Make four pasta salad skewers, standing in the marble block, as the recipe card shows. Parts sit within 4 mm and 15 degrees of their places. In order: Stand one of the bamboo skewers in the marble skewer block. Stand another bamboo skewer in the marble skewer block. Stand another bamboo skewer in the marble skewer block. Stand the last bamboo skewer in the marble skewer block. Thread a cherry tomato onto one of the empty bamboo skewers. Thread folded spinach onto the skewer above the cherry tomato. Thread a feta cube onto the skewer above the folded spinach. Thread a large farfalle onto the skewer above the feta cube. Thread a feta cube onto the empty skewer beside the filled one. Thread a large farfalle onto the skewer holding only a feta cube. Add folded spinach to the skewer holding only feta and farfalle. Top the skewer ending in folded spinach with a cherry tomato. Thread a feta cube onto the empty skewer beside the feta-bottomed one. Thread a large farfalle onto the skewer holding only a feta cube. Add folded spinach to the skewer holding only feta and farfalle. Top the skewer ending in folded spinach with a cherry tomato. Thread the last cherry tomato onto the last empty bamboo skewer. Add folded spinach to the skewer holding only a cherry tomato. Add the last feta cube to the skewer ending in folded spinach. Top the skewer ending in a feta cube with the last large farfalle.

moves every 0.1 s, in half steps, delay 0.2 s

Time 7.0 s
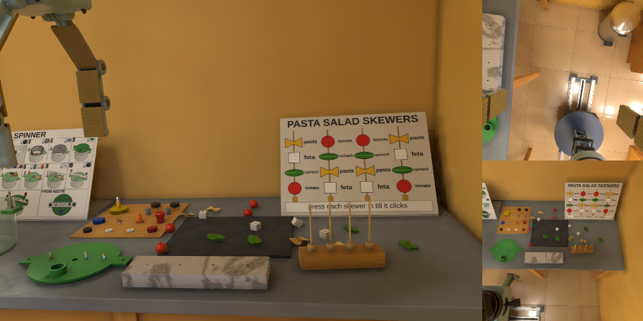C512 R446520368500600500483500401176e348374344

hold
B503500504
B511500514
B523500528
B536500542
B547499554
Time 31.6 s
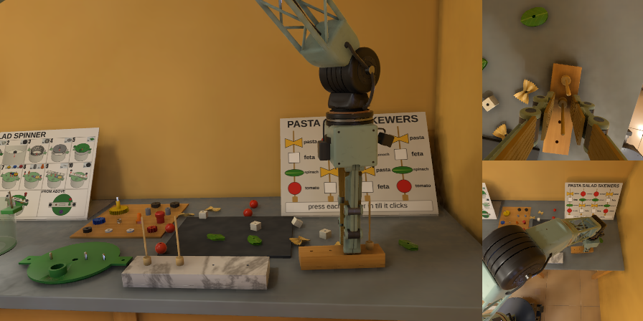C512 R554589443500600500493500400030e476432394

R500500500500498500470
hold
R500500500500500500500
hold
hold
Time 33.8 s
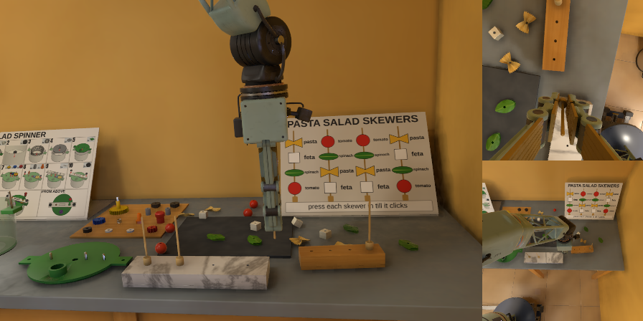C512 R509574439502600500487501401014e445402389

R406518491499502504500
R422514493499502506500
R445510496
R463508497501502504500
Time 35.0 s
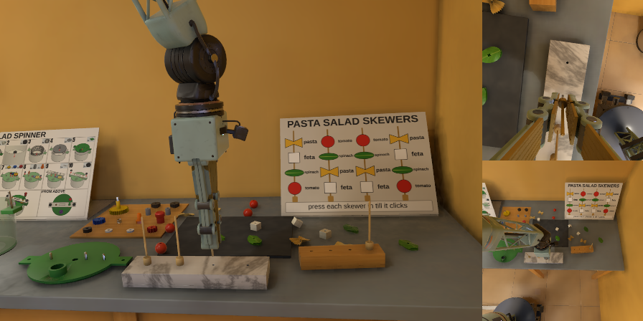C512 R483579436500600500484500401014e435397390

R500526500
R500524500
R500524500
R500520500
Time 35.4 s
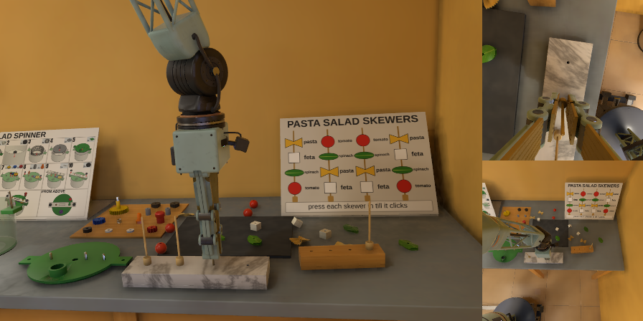C512 R483586436500600500484500401014e438400394

R500514500
hold
R500504500500500500515
hold
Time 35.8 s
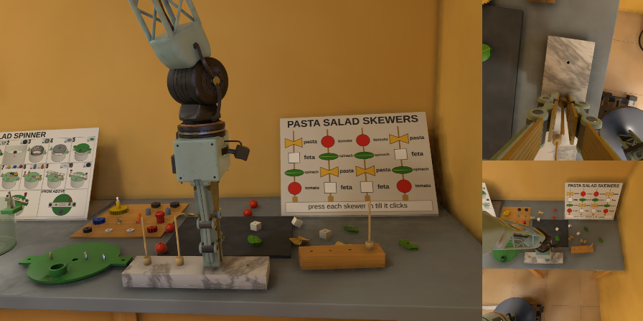C512 R483589436500600500484500401014e440402395

hold
hold
hold
hold
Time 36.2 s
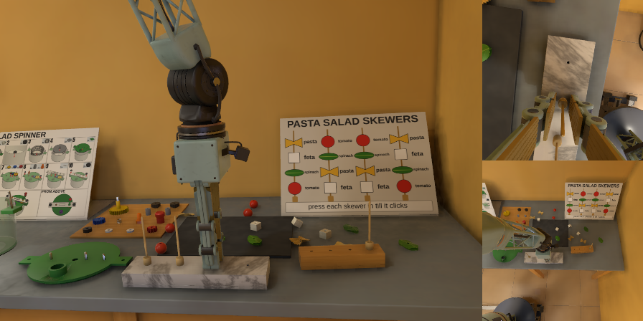C512 R483589436500600500484500401030e440402395

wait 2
R510484501
R529468502
R561458503500498500500
R590462507500496500500
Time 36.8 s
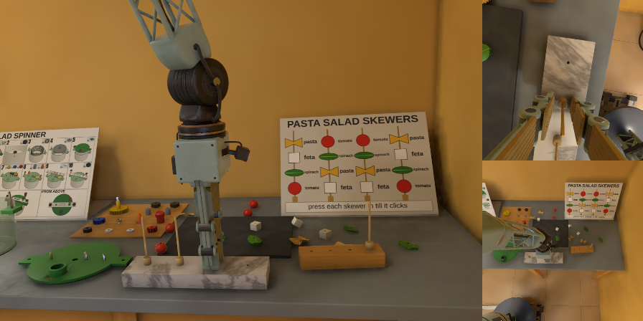C512 R484588436500600500484500401030e440402395

R608466509
R615466510500496500500
R617466510
R618466507500496498500
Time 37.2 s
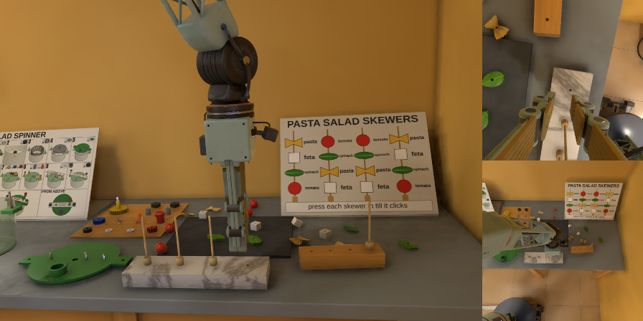C512 R500580438500600500486500401030e444402390

R616466508
R617466510499496496500
R617466510499496496500
R617466510501496496500
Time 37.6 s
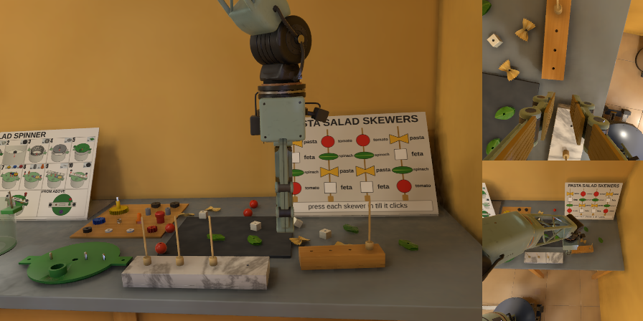C512 R524572440498600500489500401030e454408388

R612468508501496496500
R606470507
R590476507501498496500
R574482506
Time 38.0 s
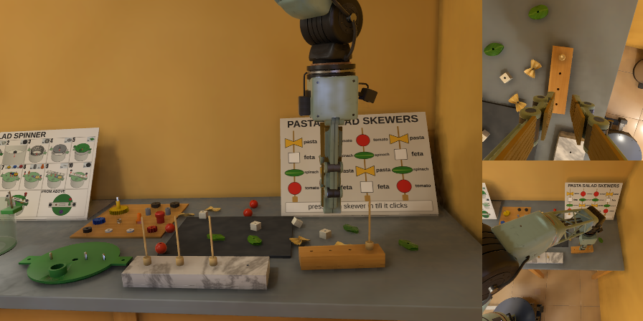C512 R550564442498600500492500400030e467419388

R551488503
R533492503
R514496502499498496500
hold
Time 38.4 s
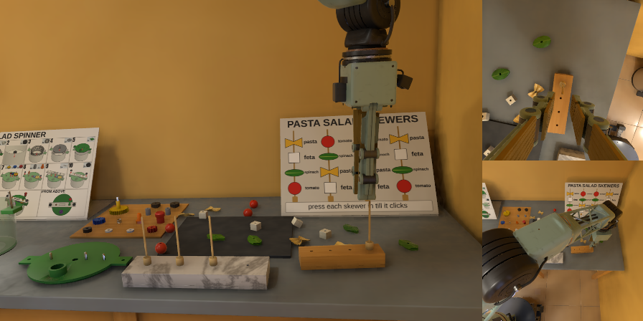C512 R563560443498600500493500400030e473425388

hold
hold
hold
R500522500
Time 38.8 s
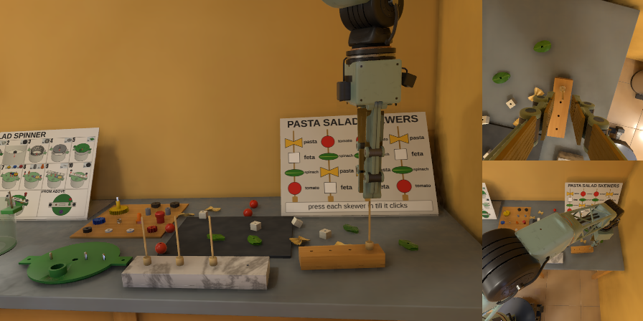C512 R564560443500600500494500400030e473425388

R500544500
R502574500
R500588500
R500592500
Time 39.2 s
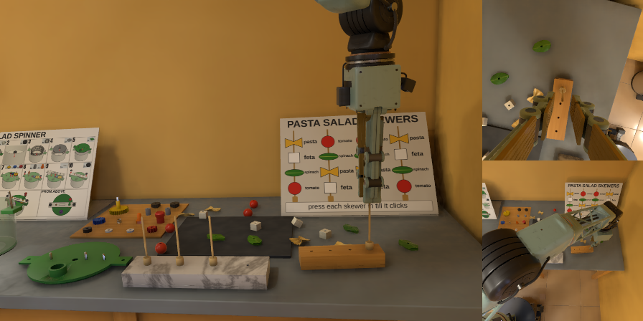C512 R564564443500600500494500400030e474426389

R500580500
R500560500
R500542500
R500526500
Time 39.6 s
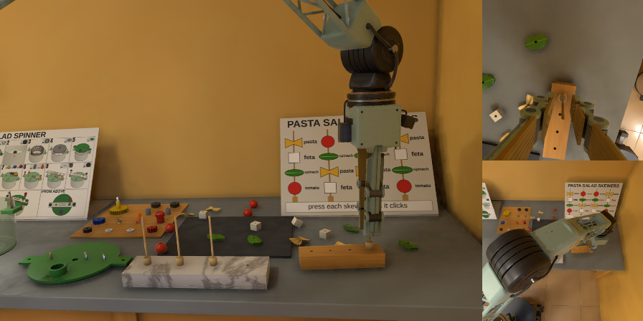C512 R564583443499600499494499400030e480436392

R500514500
R500506500
hold
hold
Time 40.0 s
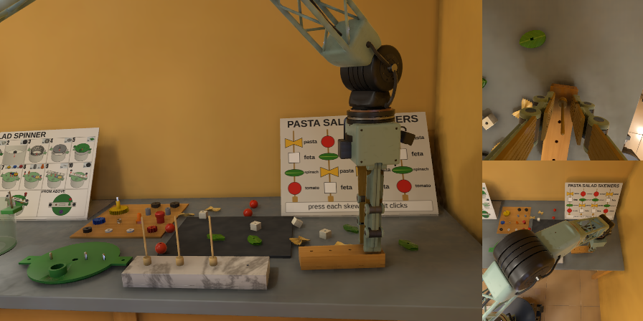C512 R564588443500600500494500400030e481437393

R500500500500500500470
hold
hold
hold
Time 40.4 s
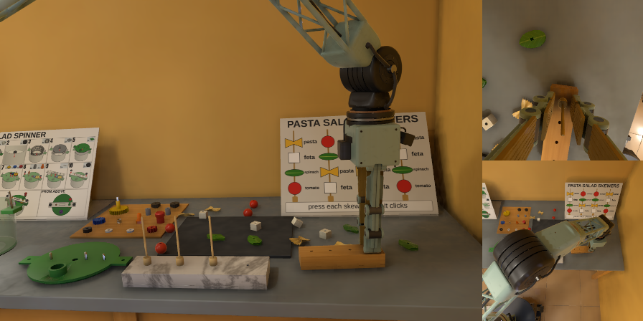C512 R564589443500600500494500400021e481437393

hold
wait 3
R500480500
R498456500
R494428499500502500500
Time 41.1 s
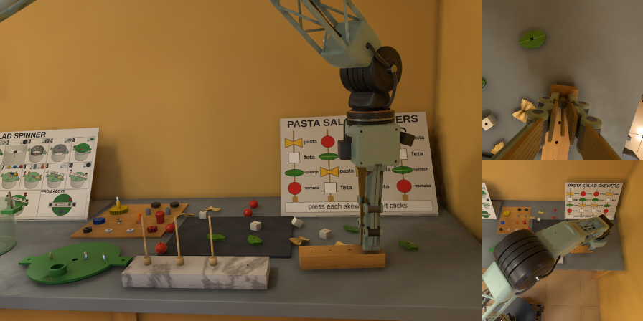C512 R564588443500600500494500400014e481437393

R486418498500504500500
R455430494
R424452489498504502500
R403484488
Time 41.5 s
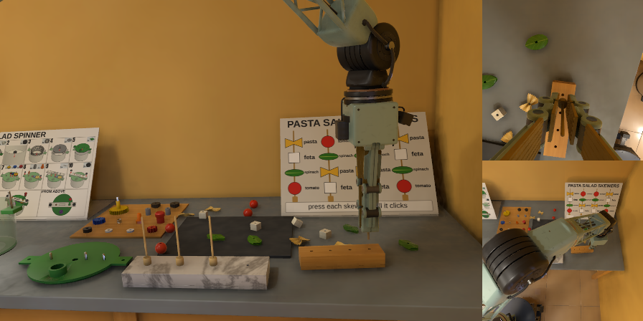C512 R562574442501600500492501400014e474426389

R395504485498504502500
R393518485
R393518485499504504500
R393518485499504504500
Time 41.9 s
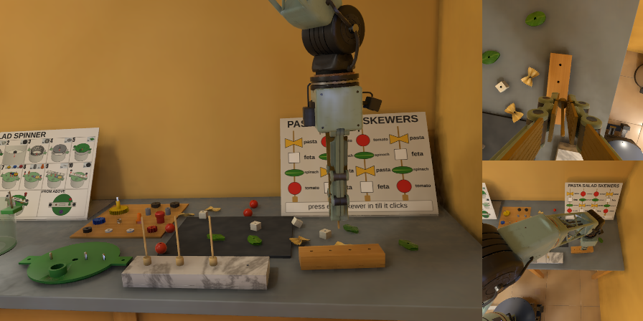C512 R542571440502600501489501401014e461413388

R393520485499504504500
R397520484499504504500
R405518485499504504500
R422514489
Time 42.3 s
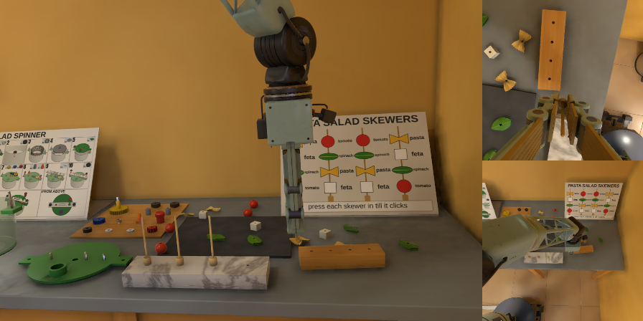C512 R523575437502600501487501401014e453407387

R436512491499502504500
R454510492
R469506494
R482504499
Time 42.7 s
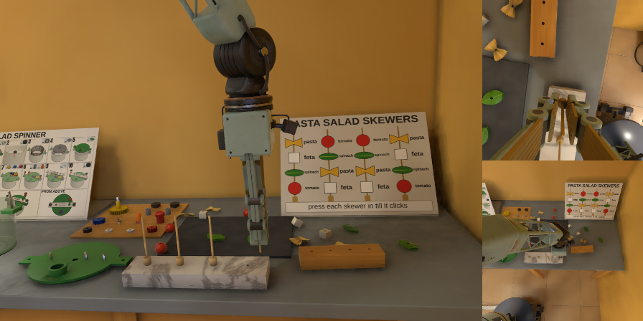C512 R504578434502600500485500401014e445401388

R490502499
hold
hold
R500502500
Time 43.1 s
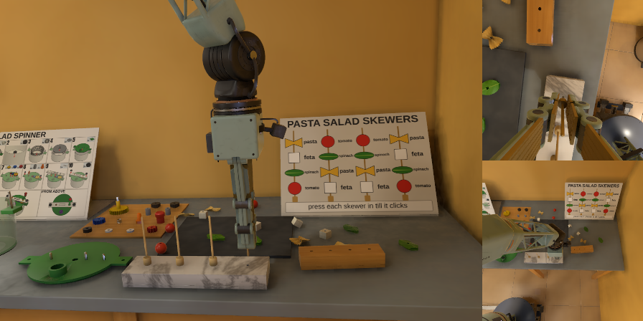C512 R501579434501600500485500401014e444401388

hold
hold
hold
R498512498
